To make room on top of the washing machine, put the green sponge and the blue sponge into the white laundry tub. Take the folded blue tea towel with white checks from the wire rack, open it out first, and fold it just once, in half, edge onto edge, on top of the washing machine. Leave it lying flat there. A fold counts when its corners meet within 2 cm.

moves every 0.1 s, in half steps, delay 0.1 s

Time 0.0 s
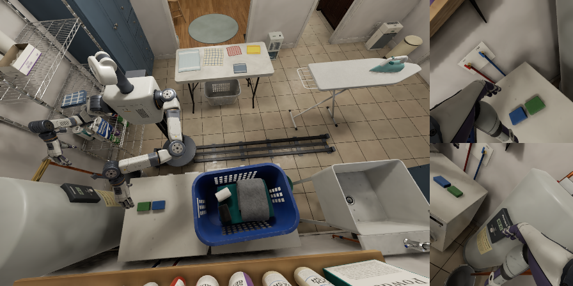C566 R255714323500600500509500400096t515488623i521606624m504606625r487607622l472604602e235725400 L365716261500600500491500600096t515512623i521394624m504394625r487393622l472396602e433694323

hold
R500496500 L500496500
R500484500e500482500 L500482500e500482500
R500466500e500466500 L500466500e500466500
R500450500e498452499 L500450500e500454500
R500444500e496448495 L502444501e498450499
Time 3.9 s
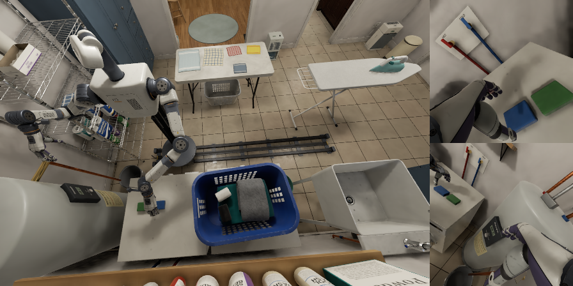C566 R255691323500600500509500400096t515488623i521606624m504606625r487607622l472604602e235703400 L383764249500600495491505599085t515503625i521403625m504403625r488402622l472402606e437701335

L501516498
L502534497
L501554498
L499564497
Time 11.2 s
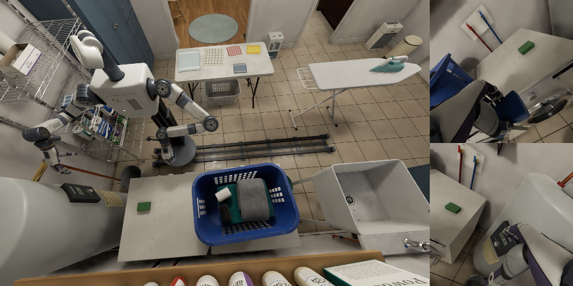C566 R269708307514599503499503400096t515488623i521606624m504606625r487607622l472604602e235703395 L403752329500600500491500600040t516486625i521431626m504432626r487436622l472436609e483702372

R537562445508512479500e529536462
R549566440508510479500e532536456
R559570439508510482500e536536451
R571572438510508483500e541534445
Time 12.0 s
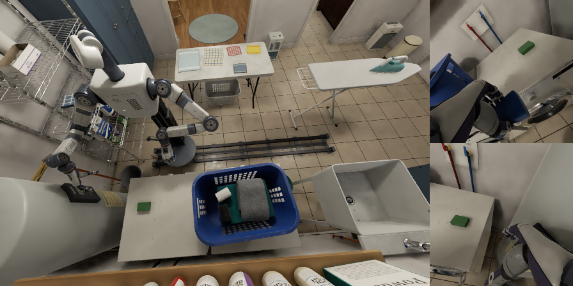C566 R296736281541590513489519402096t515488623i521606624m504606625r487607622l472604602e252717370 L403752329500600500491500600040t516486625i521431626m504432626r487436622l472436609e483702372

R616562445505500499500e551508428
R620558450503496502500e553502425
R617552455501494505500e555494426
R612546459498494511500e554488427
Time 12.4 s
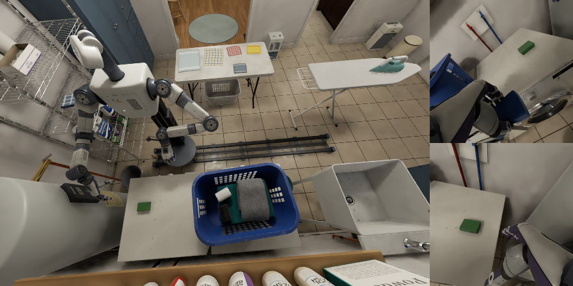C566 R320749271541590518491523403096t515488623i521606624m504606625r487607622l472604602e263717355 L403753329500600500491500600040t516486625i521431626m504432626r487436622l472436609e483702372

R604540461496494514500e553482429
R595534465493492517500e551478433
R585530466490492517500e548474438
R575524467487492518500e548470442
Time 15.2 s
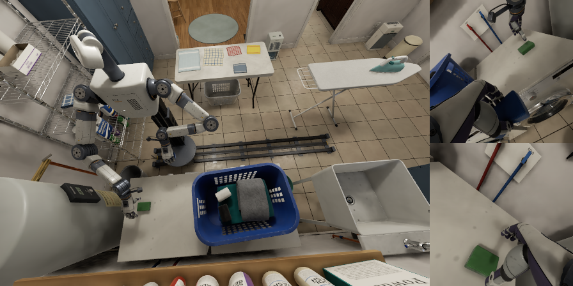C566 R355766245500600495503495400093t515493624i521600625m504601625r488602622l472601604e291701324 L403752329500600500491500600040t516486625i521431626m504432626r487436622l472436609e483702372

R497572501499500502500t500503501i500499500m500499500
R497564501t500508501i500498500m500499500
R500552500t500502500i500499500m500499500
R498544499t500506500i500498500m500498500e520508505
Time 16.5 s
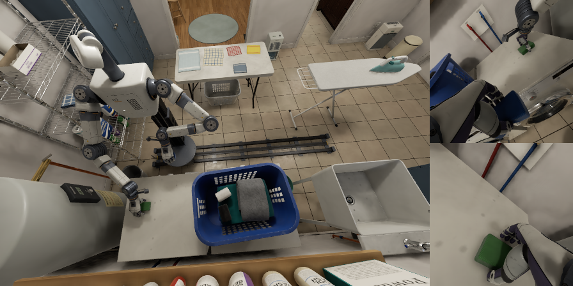C566 R355785245500600495503495400066t515507624i521588626m504588625r488588622l473593608e299707327 L403752329500600500491500600040t516486625i521431626m504432626r487436622l472436609e483702372

Rt500511500i500490500m500488500r500488500l500489501
Rt500511500i500489500m500488500r500488500l500487501
Ri500490500m500495500r500495500l500489500
Rt499498500i500494500m500495500r500495500l500496500
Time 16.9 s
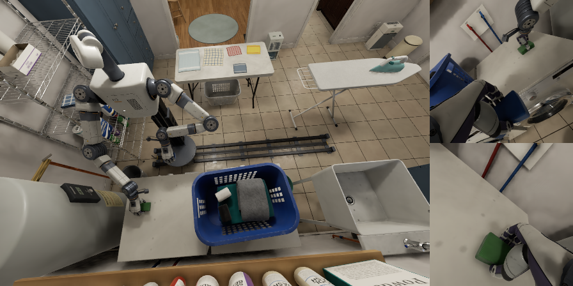C566 R355785245500600494503495400048t516514625i521577626m504577626r488577622l473578609e299707327 L403752329500600500491500600040t516486625i521431626m504432626r487436622l472436609e483702372

Rt499501499i500498499m500498499r500493500l500494500
Rt500507499i500496499m500496499
Rt500514499i500494499m500496499
Rt500514498
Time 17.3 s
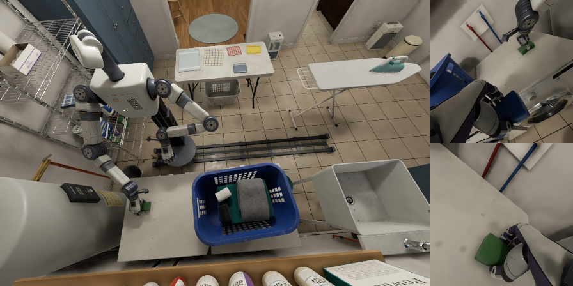C566 R355785245500600495503495400046t516514624i521574625m504575625r487573622l473573609e299707327 L403752329500600500491500600040t516486625i521431626m504432626r487436622l472436609e483702372

Rt500513498i500494499m500496499r500496499l500498500
Rt500512498i500494499m500495499r500495499l500497500
Ri500494499
Rr500496500l500498500
Rt499509499i500495499m500496500r500496500l500498500
Rt499508500
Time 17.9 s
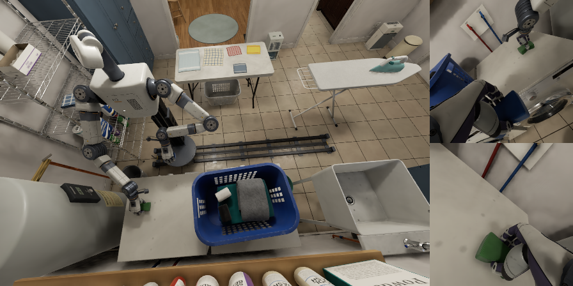C566 R355785245500600494503495400036t517520624i521571625m504571625r487569622l472569610e299707327 L403752329500600500491500600040t516486625i521431626m504432626r487436622l472436609e483702372

Rt499506500i500496500r500496499
R501490503t499505500i500497500l500498500
R499472506t499505499r501496499
R498444511t499504499r501496500
R497420517i500498500
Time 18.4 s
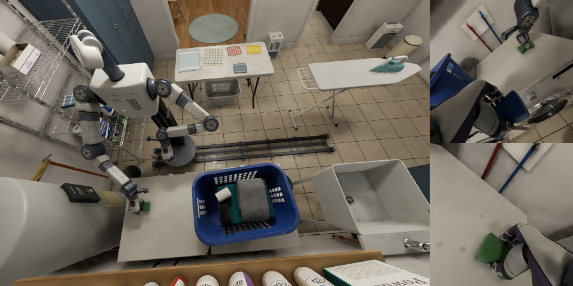C566 R355779246500600494503494400039t516517625i521571625m504570625r487567622l472567610e295705327 L403753329500600500491500600040t516486625i521431626m504432626r487436622l472436609e483702372

R496406530t499505500e440470492
R490408550t499505500
R482426571503498499500
R473450589504496500500i500498500
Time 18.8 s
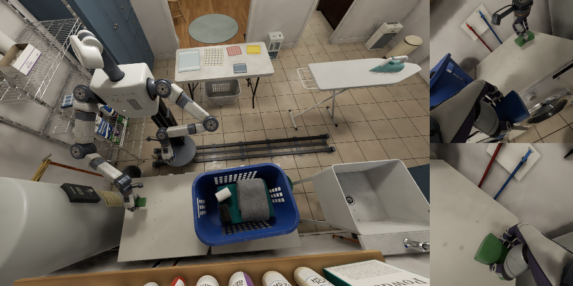C566 R353762256500600494503494400041t516515625i521571626m504570625r488567622l472567610e282701327 L403753329500600500491500600040t516486625i521431626m504432626r487436622l472436609e483702372

R471472601t499506499e427496529
R468484606e432498532
R470490607504498500500e438500535
R470492607e441502537
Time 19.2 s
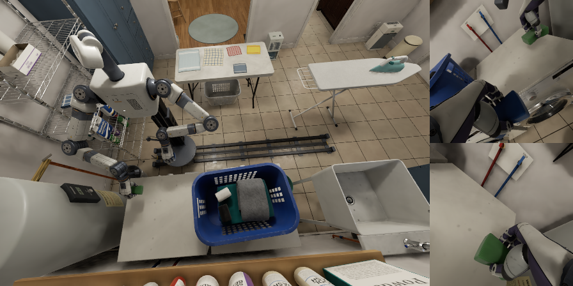C566 R347757274500600495505495400041t516515625i521571626m504570625r488567622l472567610e271700332 L403752329500600500491500600040t516486625i521431626m504432626r487436622l472436609e483702372

R469492609504496500500t499506500m500499500e444500539
R467492608e448500541
R467492608504498500500e451498541
R470492607504498500500e455498541
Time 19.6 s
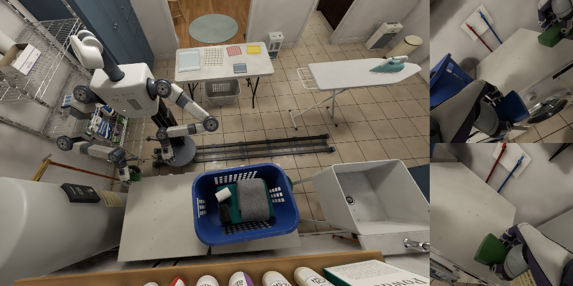C566 R340755299500600498507498400042t516514625i521571626m504571626r488567622l472567610e257700342 L403752329500600500491500600040t516486625i521431626m504432626r487436622l472436609e483702372

R472490604e461498540
R472490599503498502500t499506499e463498539
R476492581e468498530
R482496562503498499500
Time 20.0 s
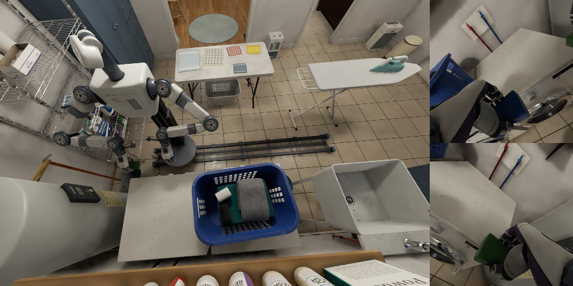C566 R335753319499600499508499400042t516514625i521571626m504571626r488567622l472567610e249700350 L403752329500600500491500600040t516486625i521431626m504432626r487436622l472436609e483702372

R490498536
R495500516502498501500
hold
R501500498
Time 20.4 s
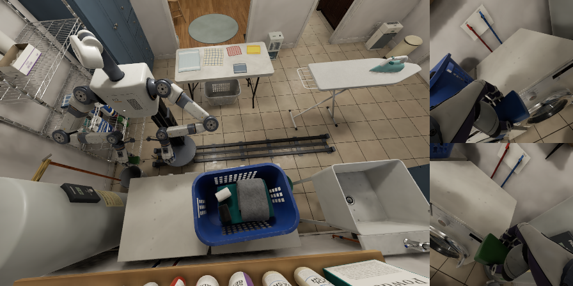C566 R333752324500600500509500400042t516514625i521571626m504571626r488567622l472567610e248700352 L403752329500600500491500600040t516486625i521431626m504432626r487436622l472436609e483702372

hold
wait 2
B500501499
B500505499
B500511500
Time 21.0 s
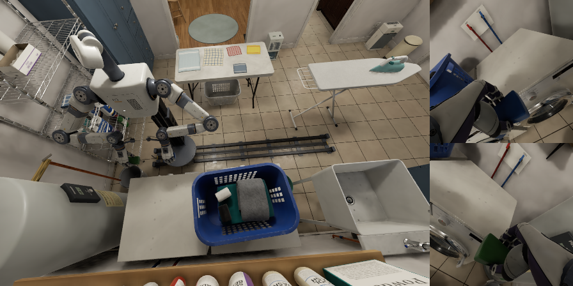C566 R333752323500600500509500400042t516514625i521571626m504571626r488567622l472567610e248700352 L403752329500600500491500600040t516486625i521431626m504432626r487436622l472436609e483702372

B500517501
B500522500
B500528500
B500533500
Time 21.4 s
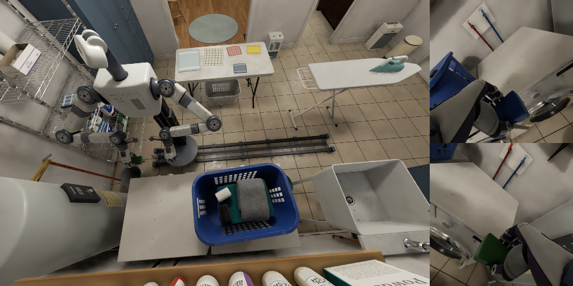C566 R340752324500600500509500400042t516514625i521571626m504571626r488567622l472567610e254700353 L409752330500600500491500600040t516486625i521431626m504432626r487436622l472436609e489702373

B500538500
B500543500
B500547500
B500552500
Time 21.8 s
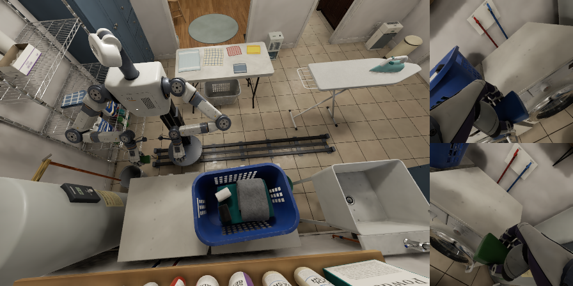C566 R359752325500600500509500400042t516514625i521571626m504571626r488567622l472567610e276700354 L428752331500600500491500600040t516486625i521431626m504432626r487436622l472436609e511702375

B501556500
B501559501
B500561501
B500565500
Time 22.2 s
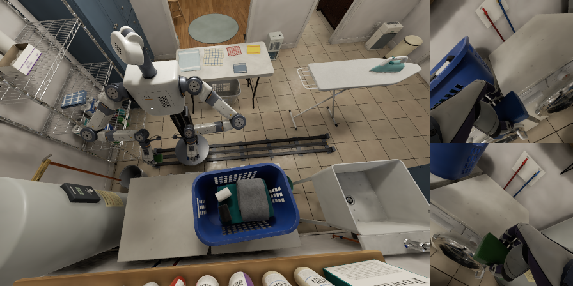C566 R384752327500600500509500400042t516514625i521571626m504571626r488567622l472567610e302700356 L453753333500600500491500600040t516486625i521431626m504432626r487436622l472436609e537702377

B500567500
B500569500
B500572500
B501573500
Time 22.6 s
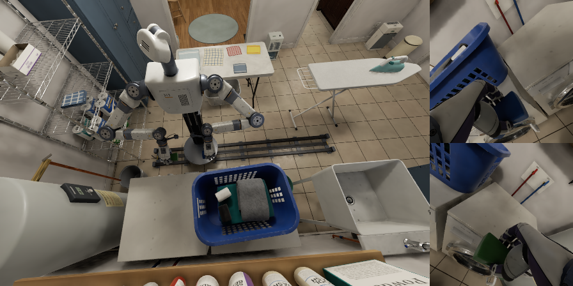C566 R414752330500600500509500400042t516514625i521571626m504571626r488567622l472567610e332700359 L483752336500600500491500600040t516486625i521431626m504432626r487436622l472436609e567702379

B501573500
B500573500
B500573501
B500573501
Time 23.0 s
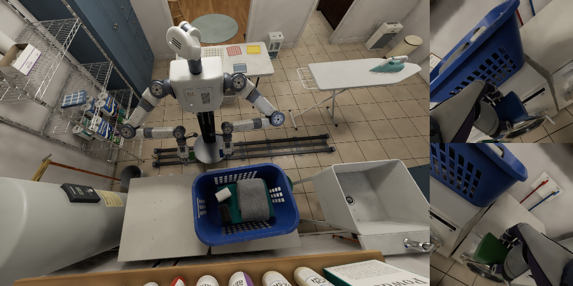C566 R442752332499600500509500400042t516514625i521571626m504571626r488567622l472567610e356700361 L511753338500600500491500600040t516486625i521431626m504432626r487436622l472436609e591702381

B500572500
B501571500
B501569500
B500567500
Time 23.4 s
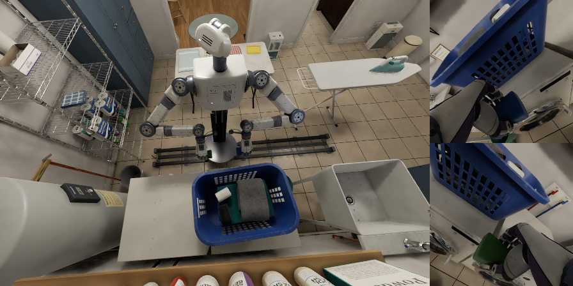C566 R477752335499600500509500400042t516514625i521571626m504571626r488567622l472567610e395700364 L547752341500600500491500600040t516486625i521431626m504432626r487436622l472436609e630702385

B500563500
B500560500
B500556500
B501554501
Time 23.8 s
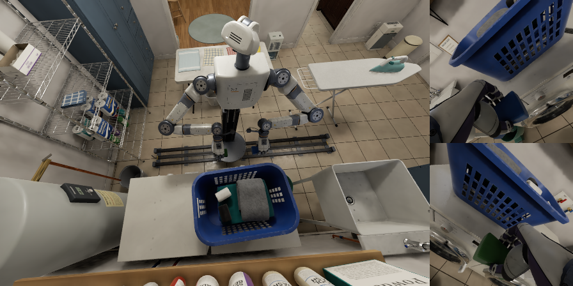C566 R502752337499600500509500400042t516514625i521571626m504571626r488567622l472567610e416700366 L571753343500600500491500600040t516486625i521431626m504432626r487436622l472436609e651702387

B501550501
B500545500
B500540500
B500535500
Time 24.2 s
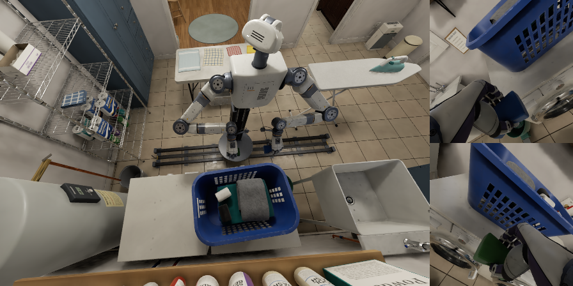C566 R524752339499600500509500400042t516514625i521571626m504571626r488567622l472567610e438700367 L594753345500600500491500600040t516486625i521431626m504432626r487436622l472436609e673702388

B500529500
B501524500
B500519500
B500514500
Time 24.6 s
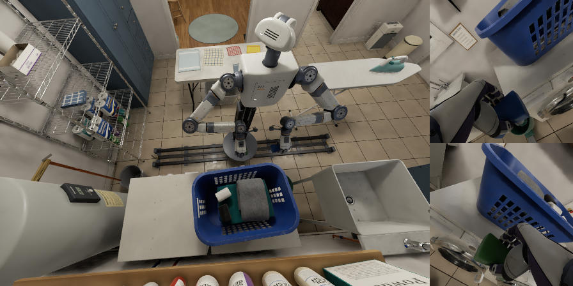C566 R538752340499600500509500400042t516514625i521571626m504571626r488567622l472567610e453700368 L608753346500600500491500600040t516486625i521431626m504432626r487436622l472436609e688702390

B500508500
B500504500
B500504500
B500509500
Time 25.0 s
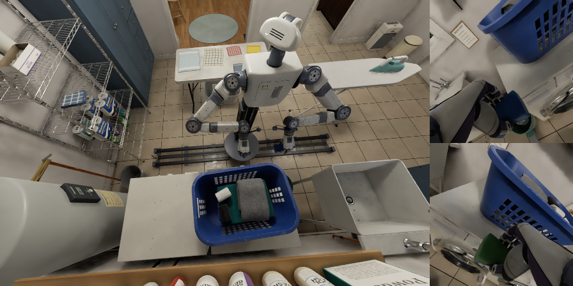C566 R542752340499600500509500400042t516514625i521571626m504571626r488567622l472567610e456700369 L611752347500600500491500600040t516486625i521431626m504432626r487436622l472436609e691702390

B500515500
B500521500
B501527500
B500532500
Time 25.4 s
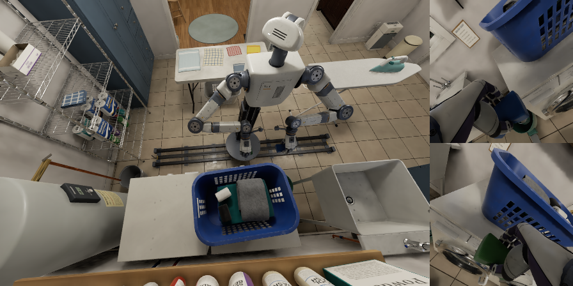C566 R548752341500600500509500400042t516514625i521571626m504571626r488567622l472567610e464700369 L618752347500600500491500600040t516486625i521431626m504432626r487436622l472436609e699702390

B500537500
B501542500
B500547500
B500551500
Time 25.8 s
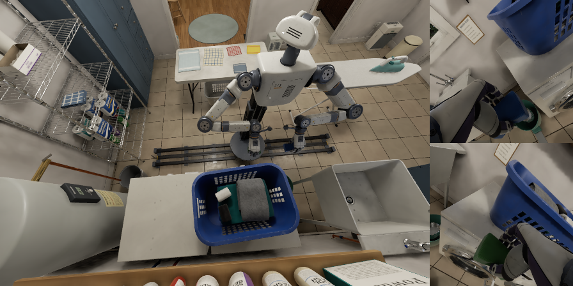C566 R565752342500600500509500400042t516514625i521571626m504571626r488567622l472567610e482700371 L634752348500600500491500600040t516486625i521431626m504432626r487436622l472436609e717702392

B501555500
B500558500
B500561500
B501565500
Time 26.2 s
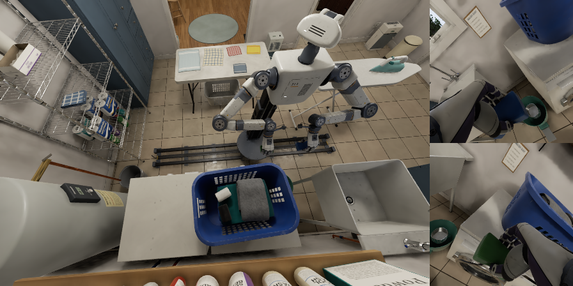C566 R590752344500600500509500400042t516514625i521571626m504571626r488567622l472567610e507700373 L659753351500600500491500600040t516486625i521431626m504432626r487436622l472436609e742702394

B501568500
B500569500
B500571500
B501573500
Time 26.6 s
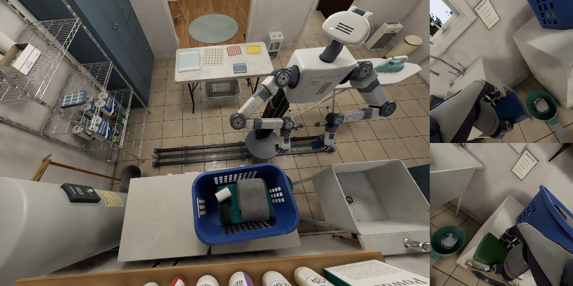C566 R620752347499600500509500400042t516514625i521571626m504571626r488567622l472567610e537700375 L689753353500600500491500600040t516486625i521431626m504432626r487436622l472436609e772702397

B501573499
B500572499
B500573500
B501573500
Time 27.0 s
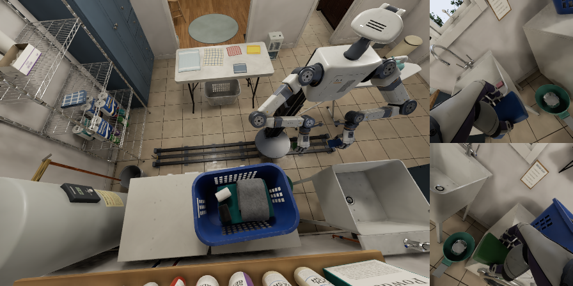C566 R652752349499600500509500400042t516514625i521571626m504571626r488567622l472567610e570700378 L721753356500600500491500600040t516486625i521431626m504432626r487436622l472436609e805702399

B501572500
B500570500
B500568500
B501565500
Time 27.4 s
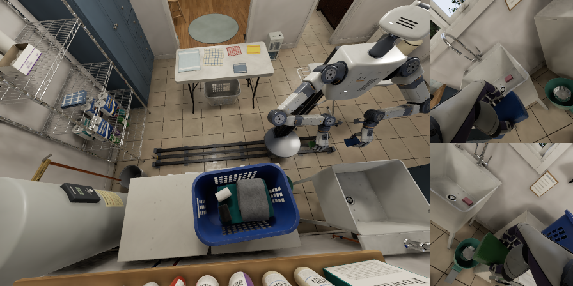C566 R683752352499600500509500400042t516514625i521571626m504571626r488567622l472567610e600700381 L752753358500600500491500600040t516486625i521431626m504432626r487436622l472436609e835702402

B500564500
B500561500
B501556500
B500552500
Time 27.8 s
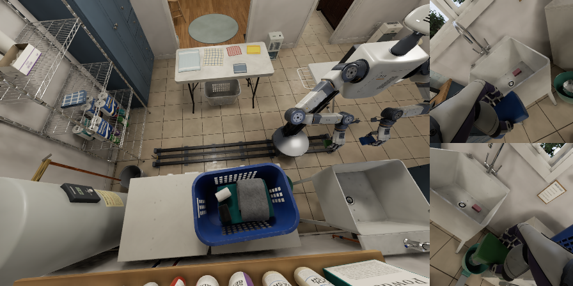C566 R710752354499600500509500400042t516514625i521571626m504571626r488567622l472567610e627700383 L780752360500600500491500600040t516486625i521431626m504432626r487436622l472436609e862702404

B500549500
B501545500
B500539500
B500534500
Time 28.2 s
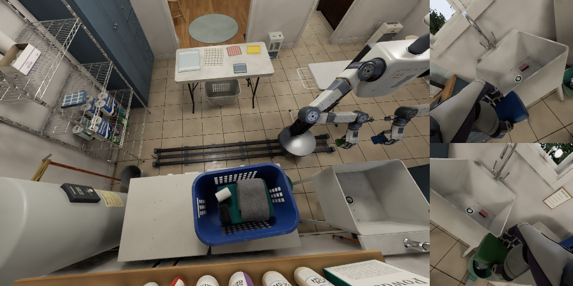C566 R729752356499600500509500400042t516514625i521571626m504571626r488567622l472567610e643700384 L798752362500600500491500600040t516486625i521431626m504432626r487436622l472436609e878702405

B500529500
B500524500
B501518500
B500512500
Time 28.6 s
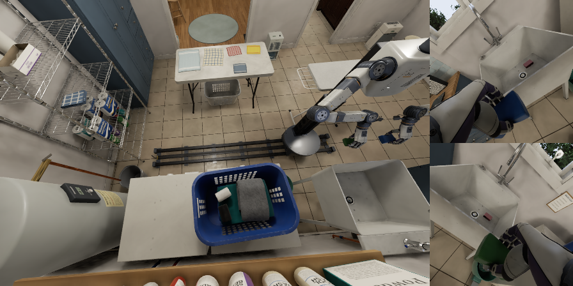C566 R743752357499600500509500400042t516514625i521571626m504571626r488567622l472567610e658700385 L813752363500600500491500600040t516486625i521431626m504432626r487436622l472436609e893702406

B499507500
hold
hold
hold
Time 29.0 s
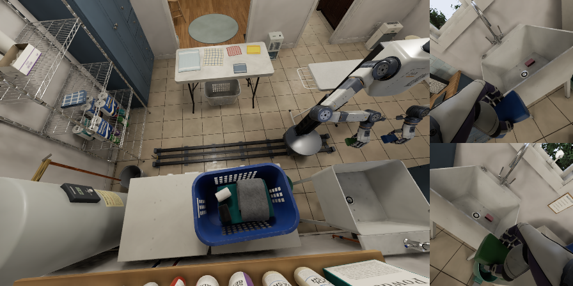C566 R746752357499600500509500400042t516514625i521571626m504571626r488567622l472567610e660700386 L815752364500600500491500600040t516486625i521431626m504432626r487436622l472436609e894702407

hold
hold
hold
hold
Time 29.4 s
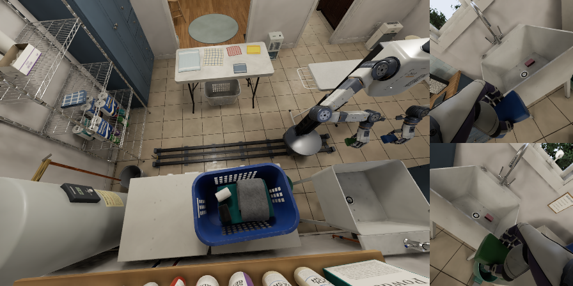C566 R745752357500600500509500400042t516514625i521571626m504571626r488567622l472567610e659700386 L815753363500600500491500600040t516486625i521431626m504432626r487436622l472436609e894702407

hold
hold
R502504480503500499500 L502504480503500499500
R508508458506500501500 L505508456506500501500
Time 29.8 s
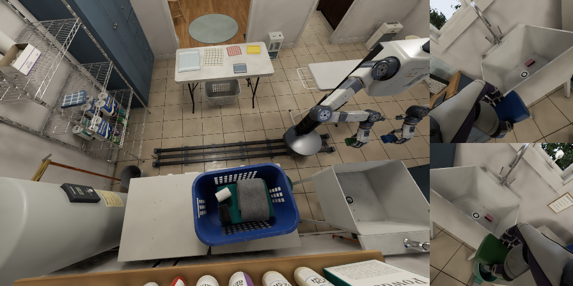C566 R745752357500600500509500400042t516514625i521571626m504571626r488567622l472567610e660700385 L815753363500600500491500600040t516486625i521431626m504432626r487436622l472436609e894702406

R515516427511500502500 L507516428511500502500
R518520406513500501500 L511520407513500501500
R519522393513500501500e535490456 L514522392515500502500e482486455
R518524390513500501500e540490452 L514522390515500502500e476486449
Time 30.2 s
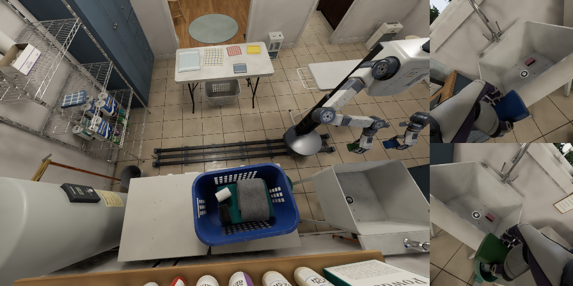C566 R748756342499600508509508401042t516514625i521571626m504571626r488567622l472567610e665699378 L816756348500600508491492599040t516486625i521431626m504432626r487436622l472436609e891700399

R518524390513500501500e547494451 L514522390513500501500e470490448
R520522391516502500500e555498453 L513522391513500501500e464494447
R520522391516502500500e562496453 L514522390515500502500e458494445
R519524388513500501500 L513524387515500502500e448494442
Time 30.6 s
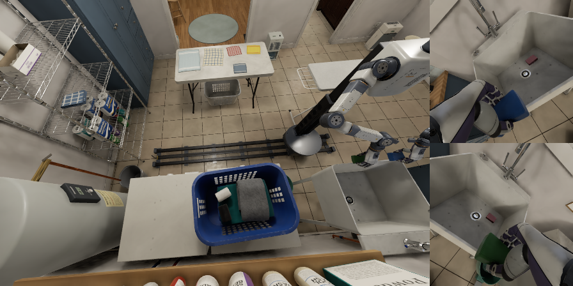C566 R752761320498598519509519402042t516514625i521571626m504571626r488567622l472567610e676698368 L819761326499598519491481598040t516486625i521431626m504432626r487436622l472436609e884698388

R518526390513500501500 L513524387513500501500e441494442
R517524392513500501500 L514524390513500501500e430494441
R518522395513502501500 L513524394512500503500e422494440
R517522403512502503500 L513522403511500502500e416490442
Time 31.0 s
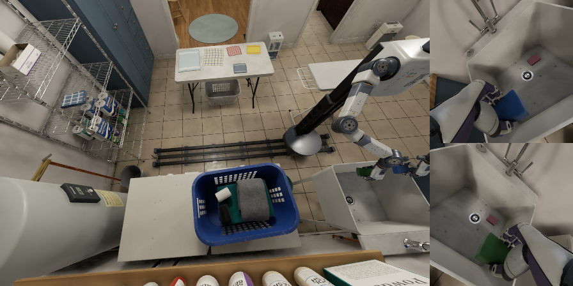C566 R755765301498596529509529405042t516514625i521571626m504571626r488567622l472567610e689697361 L821765306498596529492471595040t516486625i521431626m504432626r487436622l472436609e874697379

R513518426508500502500 L511516425509500501500
R509512449504500500500 L509510449505500499500
R501506475502500501500 L504506477
hold
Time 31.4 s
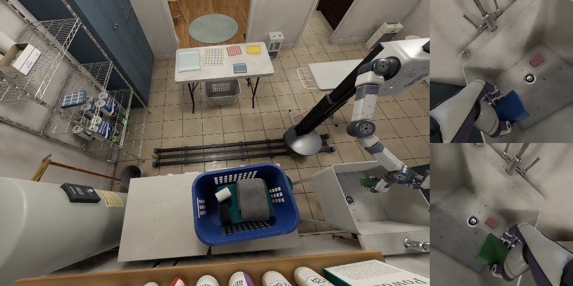C566 R758769284498593536508536407042t516514625i521571626m504571626r488567622l472567610e708694354 L823768290497593536492464593040t516486625i521431626m504432626r487436622l472436609e857695368

hold
hold
hold
hold
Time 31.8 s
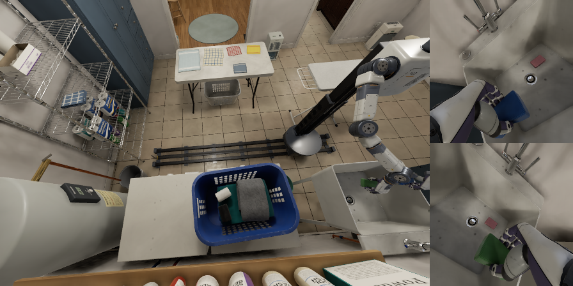C566 R758768284497593536508536407042t516514625i521571626m504571626r488567622l472567610e709694354 L823768290497594535492465593040t516486625i521431626m504432626r487436622l472436609e857695368

hold
R500500500 L502500501
hold
hold
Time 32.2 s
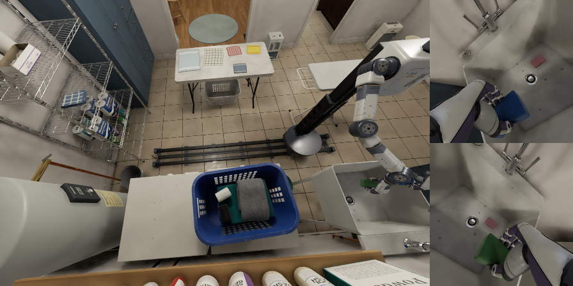C566 R758769284497593536508536407042t516514625i521571626m504571626r488567622l472567610e709694354 L823768290497594535492465593040t516486625i521431626m504432626r487436622l472436609e858695368

hold
Le503490495
L499500502e507476488
R502500501 Le509462484
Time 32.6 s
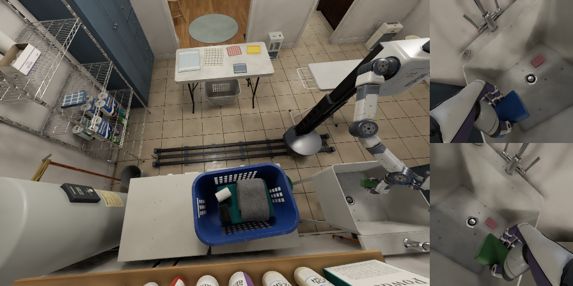C566 R758769284497593536508536407042t516514625i521571626m504571626r488567622l472567610e709695354 L823769290497593535492465593040t516486625i521431626m504432626r487436622l472436609e858693368

Le507456481
Le502454480
Le498458480
Le496460484
